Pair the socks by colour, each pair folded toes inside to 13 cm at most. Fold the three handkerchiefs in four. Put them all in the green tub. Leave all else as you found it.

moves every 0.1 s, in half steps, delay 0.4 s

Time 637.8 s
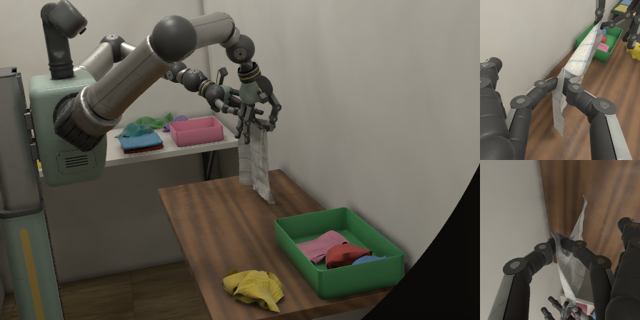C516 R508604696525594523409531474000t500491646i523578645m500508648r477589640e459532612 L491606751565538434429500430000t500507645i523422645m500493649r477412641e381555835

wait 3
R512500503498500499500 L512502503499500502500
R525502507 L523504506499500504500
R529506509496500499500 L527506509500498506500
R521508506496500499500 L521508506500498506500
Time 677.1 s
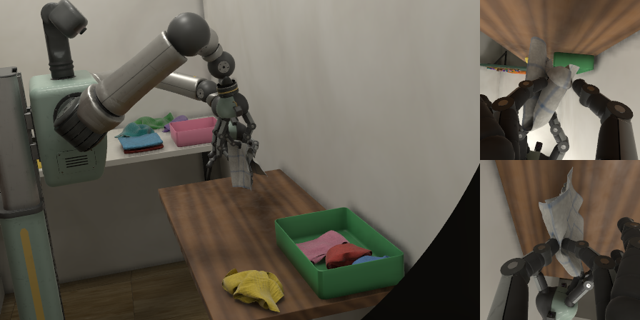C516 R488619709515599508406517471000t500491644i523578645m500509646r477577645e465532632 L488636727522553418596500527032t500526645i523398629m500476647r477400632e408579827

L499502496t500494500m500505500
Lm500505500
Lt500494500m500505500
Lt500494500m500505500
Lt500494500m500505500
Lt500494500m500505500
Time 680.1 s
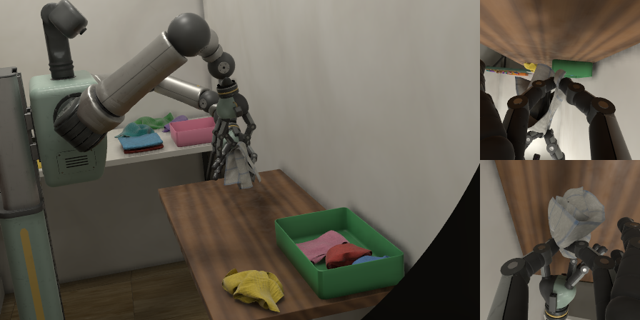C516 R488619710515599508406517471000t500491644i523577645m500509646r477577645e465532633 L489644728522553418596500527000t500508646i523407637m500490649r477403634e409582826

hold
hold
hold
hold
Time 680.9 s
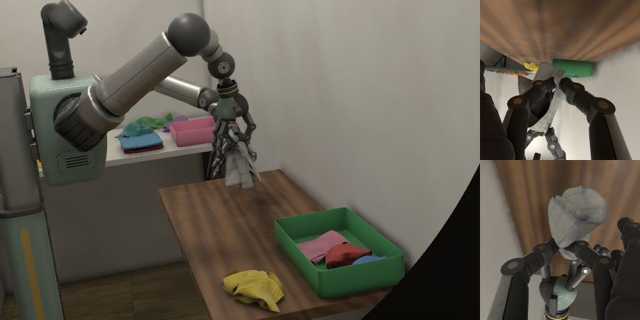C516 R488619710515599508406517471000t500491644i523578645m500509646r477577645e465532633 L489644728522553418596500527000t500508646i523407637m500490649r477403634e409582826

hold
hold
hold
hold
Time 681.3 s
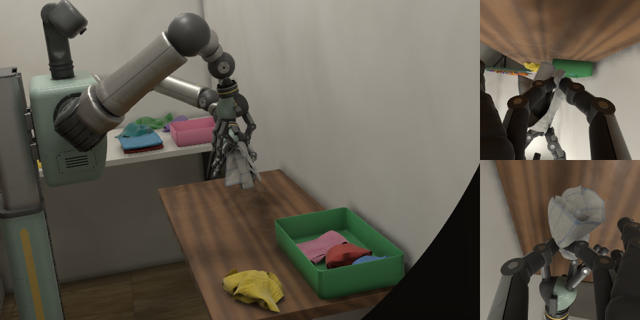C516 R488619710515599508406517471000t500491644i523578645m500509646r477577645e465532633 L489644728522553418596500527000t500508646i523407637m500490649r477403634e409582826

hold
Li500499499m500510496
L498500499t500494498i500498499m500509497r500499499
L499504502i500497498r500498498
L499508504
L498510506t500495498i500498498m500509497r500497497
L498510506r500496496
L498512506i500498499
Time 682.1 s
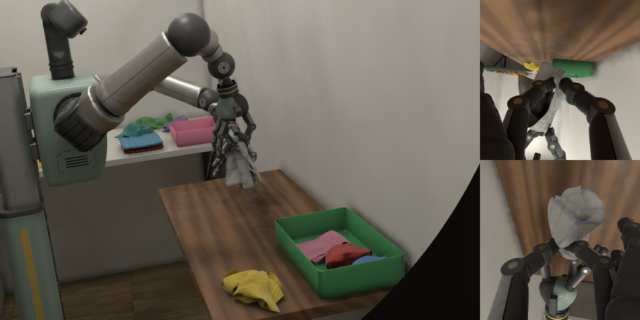C516 R488619710515599508406517471000t500491644i523578645m500509646r477577645e465532633 L489644728522553418596500527000t500508646i523405635m500490649r477404635e409582826

R499498498 L497496497i500498499m500509496r500495496
hold
Lr500495496
hold
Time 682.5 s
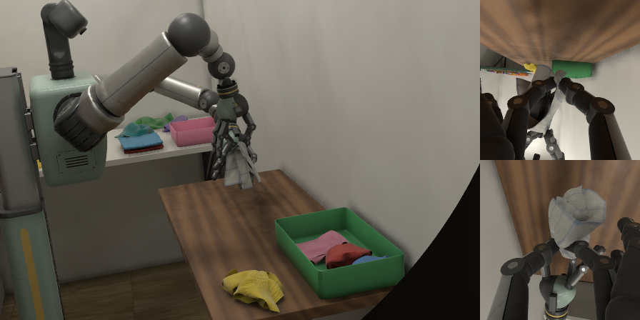C516 R488619710515599508406517471000t500491644i523578645m500509646r477577645e465533633 L489646729522553418596500526000t500507646i523403633m500489649r477405636e409583826

hold
hold
hold
hold
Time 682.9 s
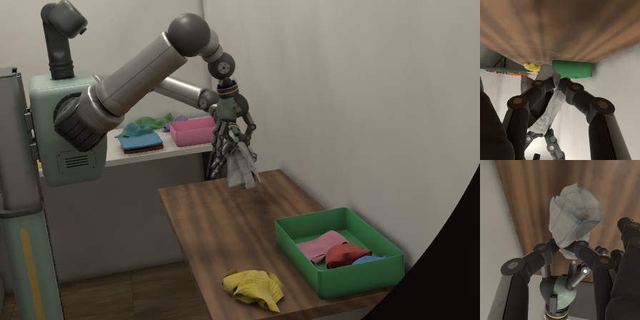C516 R488619710515598508406517471000t500491644i523578645m500509646r477577645e465533633 L489645729522553418596500527000t500507646i523402633m500489649r477400632e409582826

hold
Li500499499
hold
hold
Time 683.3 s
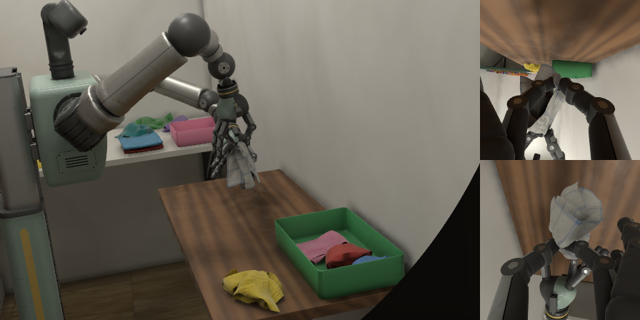C516 R488619710515599508406517471000t500491644i523578645m500509646r477577645e465533633 L489645729522553418596500527000t500507646i523402633m500489649r477400631e409582826

hold
hold
hold
hold
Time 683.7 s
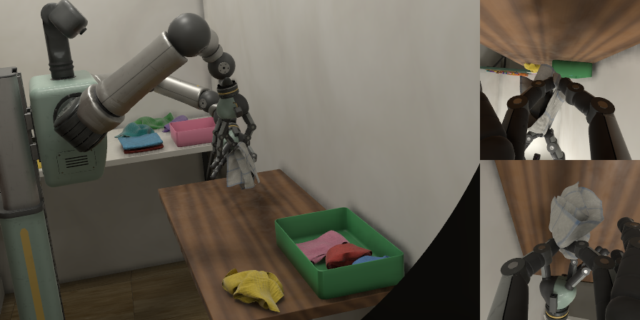C516 R488619710515599508406517471000t500491644i523578645m500509646r477577645e465533633 L489645729522553418596500527000t500507646i523401632m500489649r477400631e409582826

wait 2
L497492497t500495498m500511496
L497484495t500493497i500501501m500513495
L497480497t500496498i500499500m500510496
L497480497t500498498i500498498m500508496r500498498
L497484497t500503499i500497497m500502497
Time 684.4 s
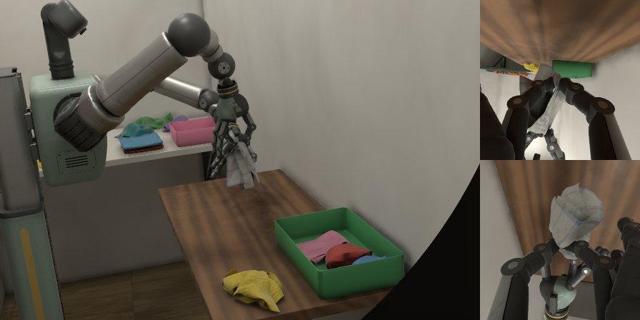C516 R488619710515599508406517471000t500491644i523578645m500509646r477577645e465533633 L489645729522553418596500527000t500507646i523401632m500489649r477400631e409582826

L498488499t500500499i500496497m500505497r500498498
L497492503t500503499i500498498m500502498r500497497
L497492505i500496497m500502498
L494492509t500506499m500498498
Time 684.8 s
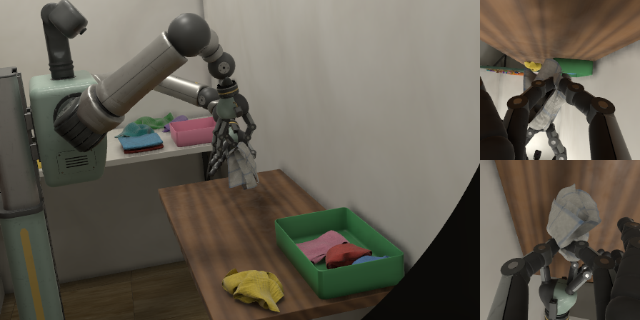C516 R488619710515599508406517471000t500491644i523578645m500509646r477577645e465533633 L489641728522553418596500527000t500507646i523401632m500490649r477400631e408581827

L492492514t500504500m500499499r500496496
L489494528t500505500m500495500
L485492542t500503500m500496501r500497498
L483492551t500505500m500494501
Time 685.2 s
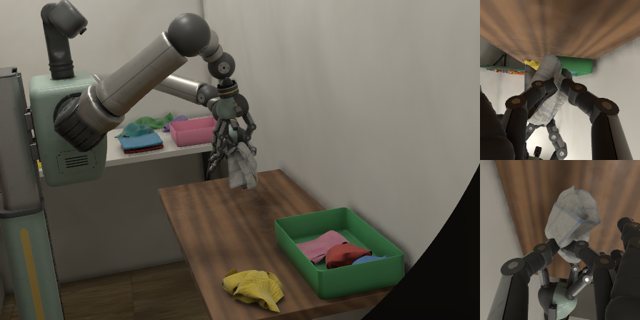C516 R488619710515599508406517471000t500491644i523578645m500509646r477577645e465533633 L489640729523553418596500527001t500511645i523398629m500491646r477400632e407580827

L483492551501502498500t500507500m500492501
L490496532t500509500m500491500
L496498509m500493500
hold
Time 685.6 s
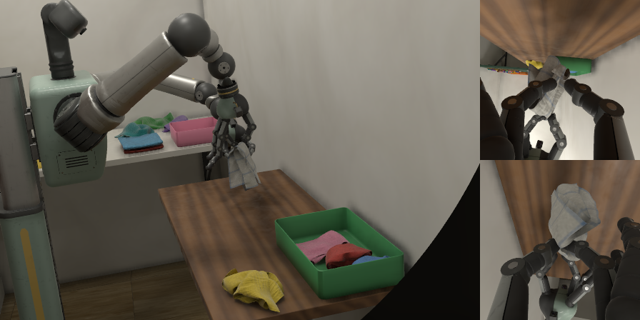C516 R488619710515599508406517471000t500491644i523578645m500509646r477577645e465533633 L486638737523553418596500527011t500515645i523399630m500487646r477399630e401579831

hold
hold
hold
hold
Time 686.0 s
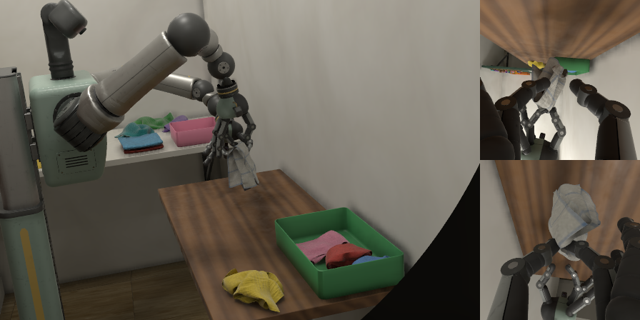C516 R488619710515598508406517471000t500491644i523578645m500509646r477577645e465533633 L484638743522553418597499526028t500524645i523399630m500478646r477398629e398579833

hold
hold
hold
hold
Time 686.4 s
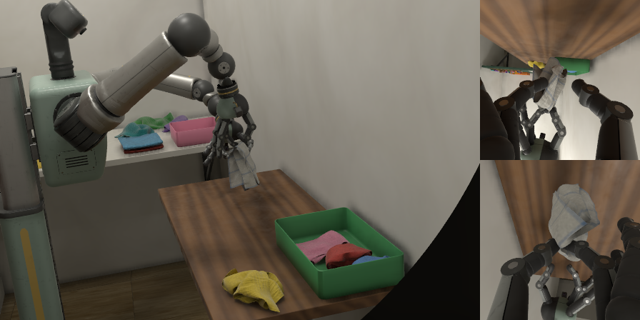C516 R488619710515599508406517471000t500491644i523578645m500509646r477577645e465533633 L485638742522553418597500526030t500525645i523399630m500477647r477397629e398579832

hold
hold
hold
hold
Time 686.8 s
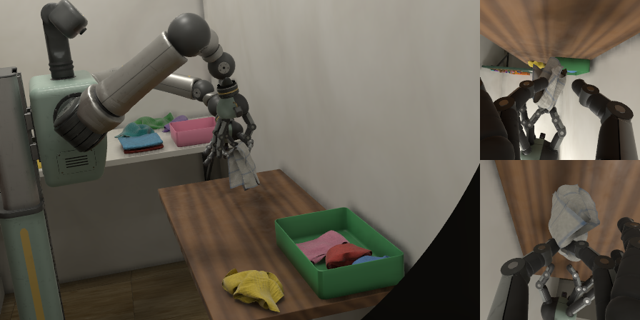C516 R488619710515599508406517471000t500491644i523578645m500509646r477577645e465533633 L485638742522553418597500526030t500525645i523399630m500477647r477397629e398579832

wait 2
R480510489499500502500 L496498509
R464522480499500504500 L491496518
R460528477497500505500 L490496524
R464530480496500507500 L489496526
R471532484496500507500 L491498529e488490507
R479534486496500507500 L491498527
R488538491496500507500 L492496525
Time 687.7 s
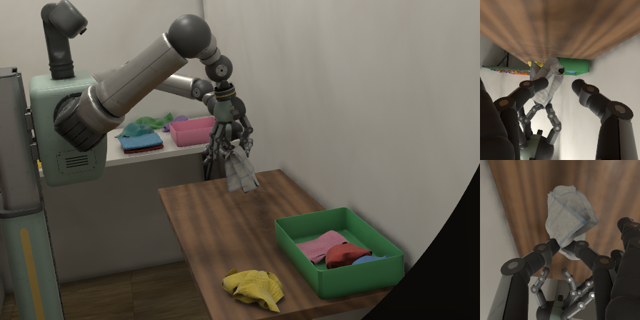C516 R484622707513599507406515470000t500491644i523577645m500509646r477577645e466534630 L484638745522553418597500526030t500525645i523399630m500477647r477397629e396579834

R497540495496500507500 L490498522
R506540500496500507500 L491496518
R512540503498500508500 L492498516502500501500
R521538506498500508500 L492498514506500502500
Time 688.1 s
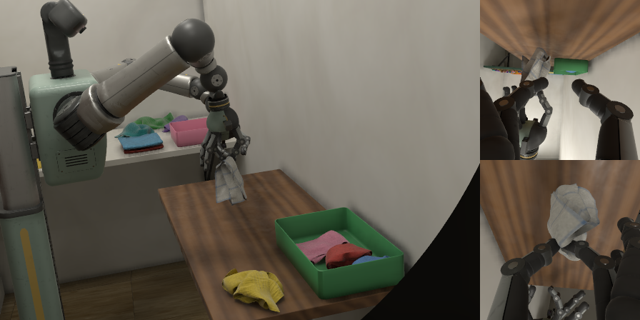C516 R478630704508600504405509470000t500491644i523578645m500509646r477577645e469538631 L482637751522553418597500526030t500525645i523399630m500477647r477397629e393577835

R531534506496500507500 L493496511508500502500
R543532511496500507500 L496494509510500503500
R550530515498500508500e508520541 L496496509510500503500
R554530516498500506500 L496498509510500503500
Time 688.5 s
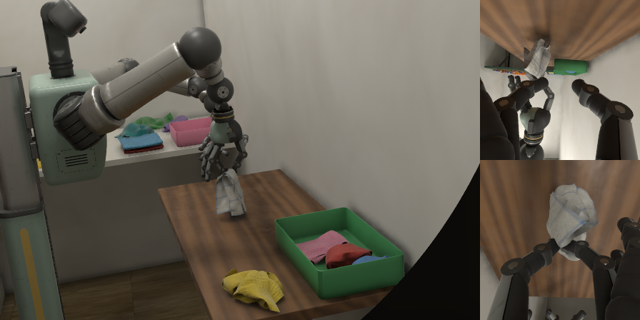C516 R480639705502600502405503470000t500491644i523578645m500509646r477577645e472543635 L480637756522554419597500526030t500525645i523399630m500477647r477397629e390576836

R554530516498500506500 L494498509510500503500
R548532513498500506500 L494496507510500503500
R545534512498500508500 L497496505510500503500
R543534511498500506500 L497496503508500502500
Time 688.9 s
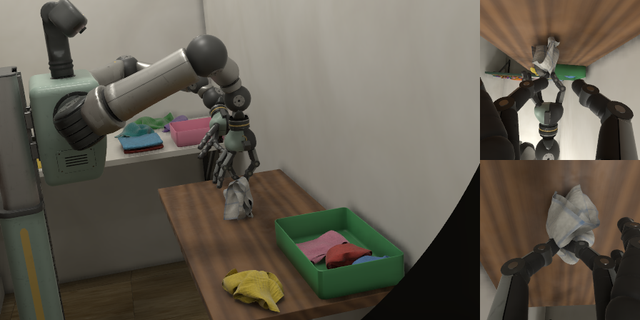C516 R490646708496600499405496470000t500491644i523578645m500509646r477577645e474548642 L480637759521559422597499526030t500525645i523399630m500477647r477397629e390574836

R539534510498500506500 L497496503508500502500
R535534509497500505500 L498496501508500502500
R534534511498500506500 L498498499508500502500
R533532509499500504500 L498498499508500502500
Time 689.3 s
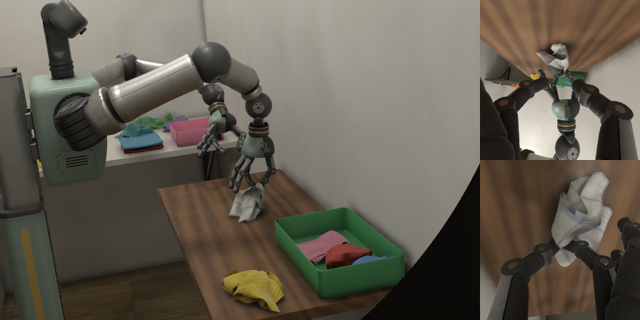C516 R500653711490599497405489470000t500491644i523578645m500509646r477577645e476554652 L479637761520565427597499526030t500525645i523399630m500477647r477397629e390571836

R528528505499500504500 L499496498508500502500
R515516504
hold
hold
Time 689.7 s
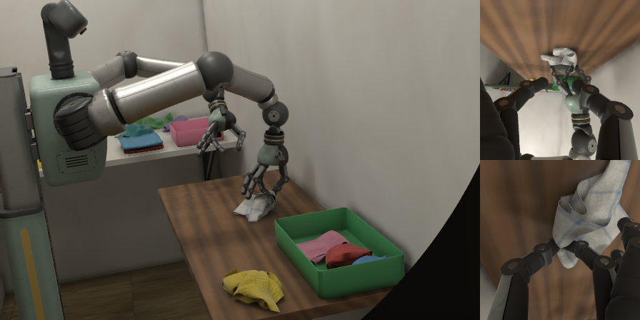C516 R508661714484599496406484471000t500491644i523578645m500509646r477577645e476561663 L479637761519569430597499526030t500525645i523399630m500477647r477397629e391569835

hold
hold
hold
hold
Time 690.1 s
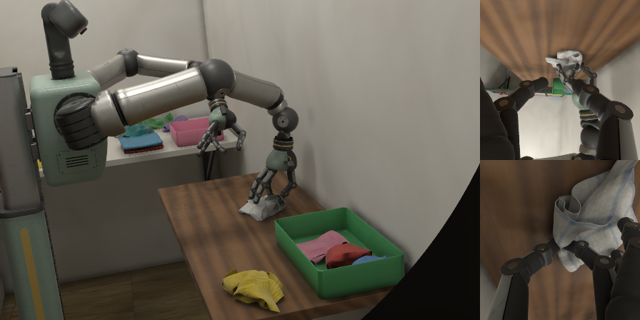C516 R511664715483598495406482471000t500491644i523578645m500509646r477577645e476564666 L479636761519571432597499526030t500525645i523399630m500477647r477397629e392568835

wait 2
R495490495501504498500 L497498497498500499500
R493482494503508497500 L497496497494498498500
R491474494503512495500 L497494495493498496500
R489470493503514495500 L498494493493498496500
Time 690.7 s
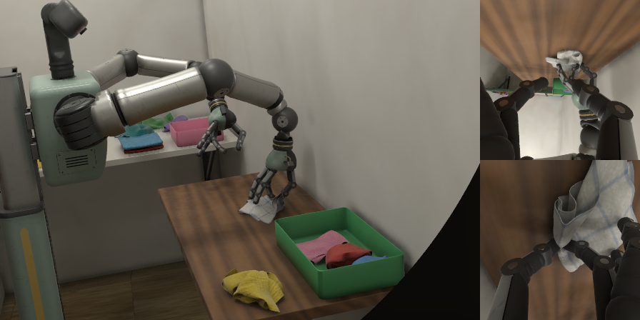C516 R511664715483598495406483471000t500491644i523578645m500509646r477577645e476564666 L479636761519571432597499526030t500525645i523399630m500477647r477397629e392568835

R489468493503516495500 L498494493491498496500
R489466493503516495500 L497494495491498496500
R489464493504518493500 L497494495489498495500
R487462493506520493500 L498494493489498495500
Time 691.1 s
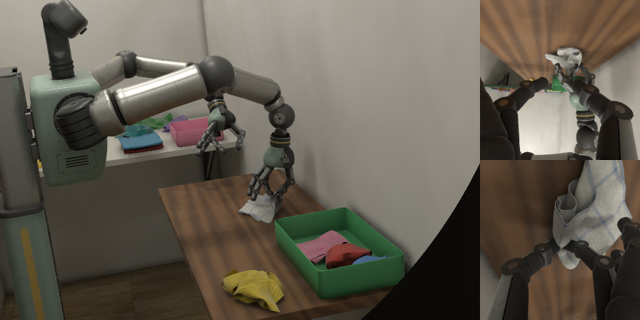C516 R510660714487599498403486478000t500491644i523578645m500509646r477577645e477560659 L478636761521567429596499527030t500525645i523399630m500477647r477397629e390570836

R487458493506522493500 L496494493489496495500
R487458493504522493500 L496492493487496495500
R486458492504522493500 L498492493485496494500e486514507
R486454492506524491500e493476465 L498494493486498492500e489512503
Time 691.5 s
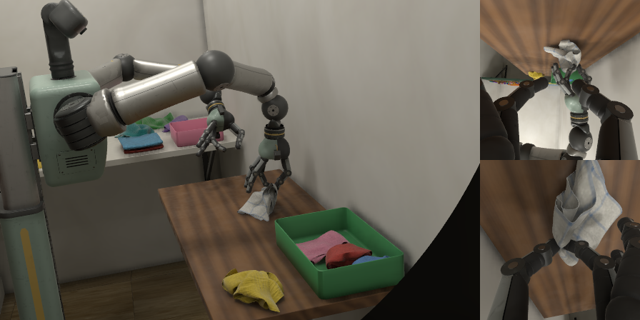C516 R508652713492600503401492491000t500491644i523578645m500509646r477577645e477556650 L478635760524561424596498529030t500525645i523399630m500477647r477397629e387574837

R486452492506524491500 L498492493487498493500
R486452492506524491500 L496492491485496494500
R487454493506526491500 L496492491485496494500
R487452493507528489500 L496492493484496492500
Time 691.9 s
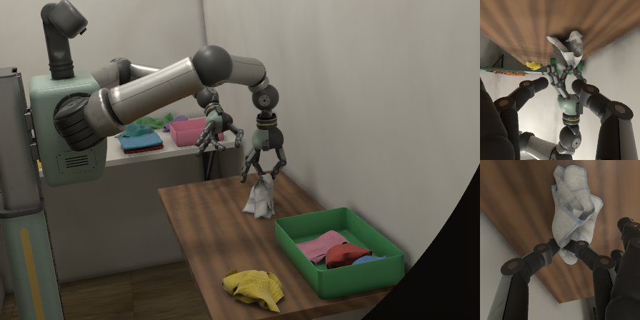C516 R506643712499600508400498508000t500491644i523578645m500509646r477577645e475552642 L478633759529551419595497532030t500525645i523399630m500477647r477397629e383576839

R487452493507528489500 L496492491484496492500
R487452493506528491500e484468483 L496492491484496492500
R489454493508528494500e480462482 L498490493484496492500
R491452494511530497500e482472475 L496492493484496492500
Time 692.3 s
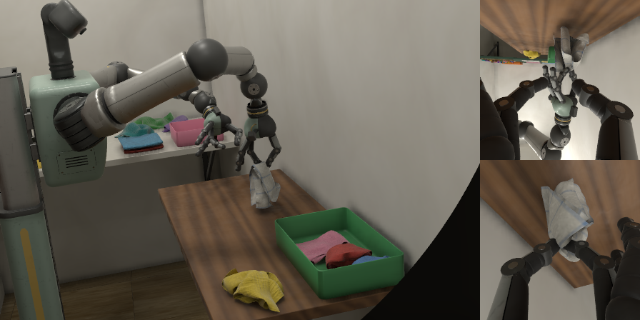C516 R503633711509599512404505527000t500491644i523578645m500509646r477577645e473547634 L478631757533541415594496535030t500525645i523399630m500477647r477397629e379581840

R491454494515532500500e488488468 L496492491483496494500
R492452492518532501500e489494462 L497492489483496494500
R492454490518532501500 L496492491484496492500
R490454491518532503500 L496492491484496492500
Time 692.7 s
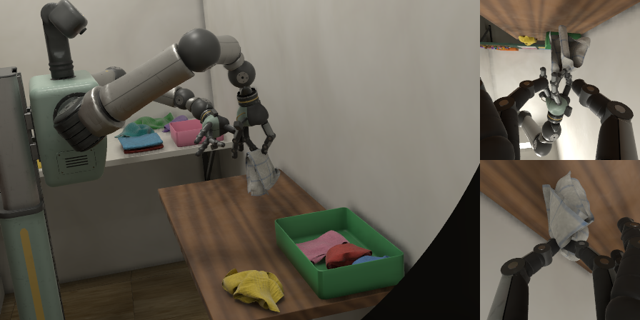C516 R501623710517597515413508548000t500491644i523578645m500509646r477577645e469540629 L477630756538528412592495538030t500525645i523399630m500477647r477397629e376585840

R489456493518532503500 L496492491484496492500
R491456494518532503500 L496492491484496492500
R494456492518532501500 L496492491484496492500
R492458492516530500500 L498492491483496494500
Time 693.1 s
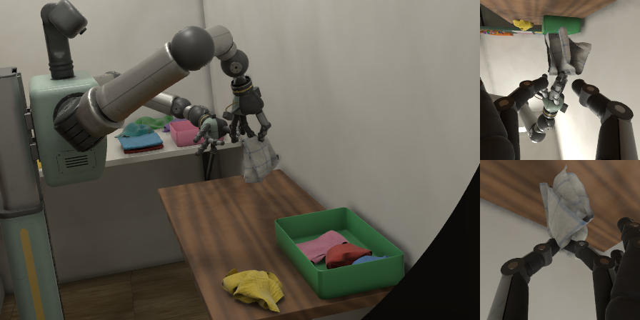C516 R500613709521595523427499568000t500491644i523578645m500509646r477577645e467539621 L477628754542515410591495541030t500525645i523399630m500477647r477397629e375589840

R492460492516530502500 L499492489483496494500
R492460492518530503500 L496492491484496492500
R493462494516530502500 L496494491486496492500
R493464494516528500500e488492484 L496492491486496492500
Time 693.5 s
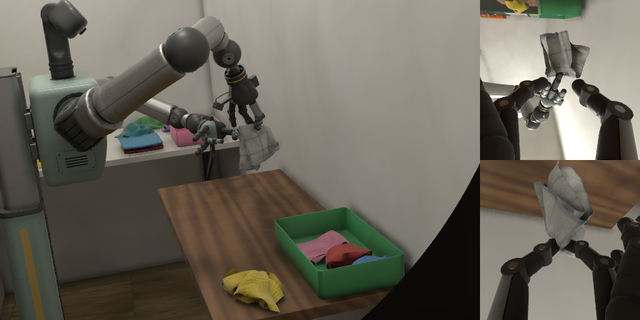C516 R498603708528591531447488584000t500491644i523578645m500509646r477577645e464539614 L477626752545500411589496545030t500525645i523399630m500477647r477397629e374593840

R495466495516528500500e485488486 L498492491485496494500
R494466492514528502500e483482487 L498492493485496494500
R496468493514526502500e480478491 L496494493485496494500
R495470495514524502500e484482492 L496494493487496493500
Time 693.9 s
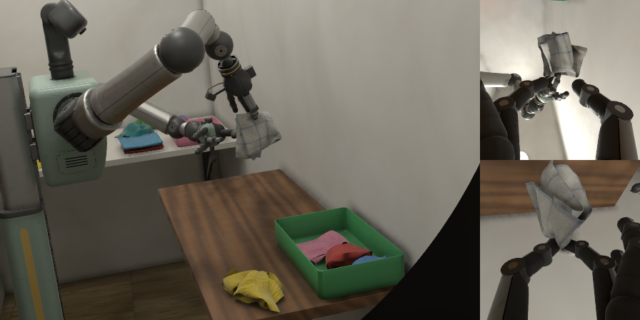C516 R498595707534587535467476591000t500491644i523578645m500509646r477577645e462538610 L476624751547487413588496548030t500525645i523399630m500477647r477397629e374598839

R495472495512522501500 L498494491487496493500
R495474495512522501500 L498494493489498495500
R497476495512522501500 L498496493489498495500
R497478495510520501500 L498494493489498495500
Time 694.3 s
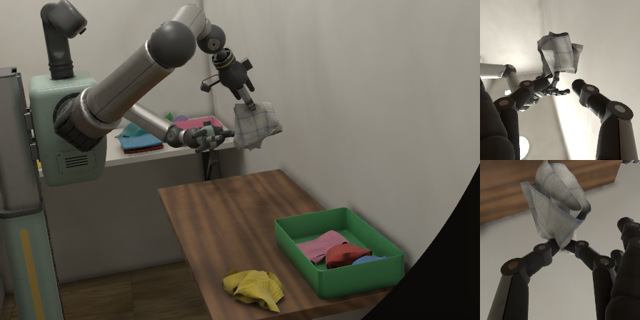C516 R497589706540584537483467593000t500491644i523578645m500509646r477577645e457534607 L476623750549478416586498550030t500525645i523399630m500477647r477397629e375603838

R497480497510516501500e490490499 L498494493491498496500
R497482497508516500500e486486498 L497494495493498496500
R497482497508514500500e485484500 L497494495493498496500
R497484497506512500500e489486501 L497496495492498498500
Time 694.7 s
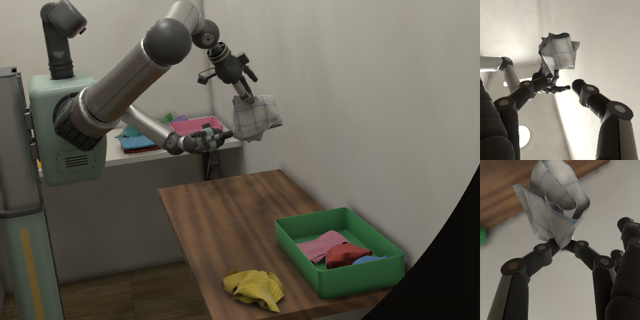C516 R497584705545581537498459591000t500491644i523578645m500509646r477577645e456533606 L476622748549469419585499552030t500525645i523399630m500477647r477397629e377607836

Re496492501
hold
hold
hold
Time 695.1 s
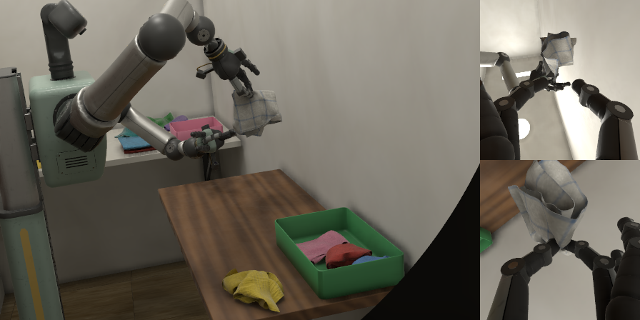C516 R497581705549579537508453588000t500491644i523578645m500509646r477577645e453529605 L476621748550463421585500553030t500525645i523399630m500477647r477397629e378610835

hold
hold
R498498499
hold
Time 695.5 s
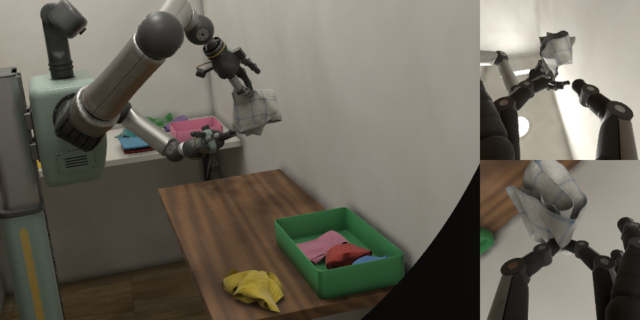C516 R497581705549579537508453588000t500491644i523578645m500509646r477577645e453529605 L476621748550463422584500554030t500525645i523399630m500477647r477397629e378610835

R498498499
hold
hold
hold
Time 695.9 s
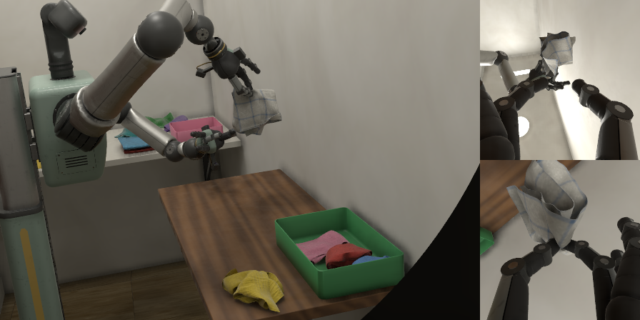C516 R497581705549579537508453588000t500491644i523578645m500509646r477577645e453529606 L476621748550463422584500554030t500525645i523399630m500477647r477397629e378610835

hold
L508496494499506498500
L517492490497514497500
L524490486496520499500
L527490482496524499500
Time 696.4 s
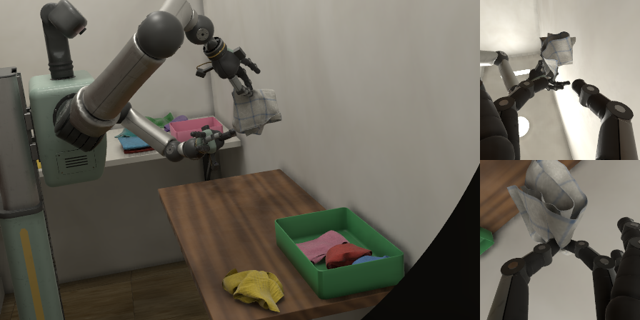C516 R497581705549579537508453588000t500491644i523578645m500509646r477577645e453529606 L476621748550463422584500554030t500525645i523399630m500477647r477397629e378610835

L529486476494526498500
L527484474492530498500e565522463
L526480472492532498500
L525480467490534497500t500501500m500499500
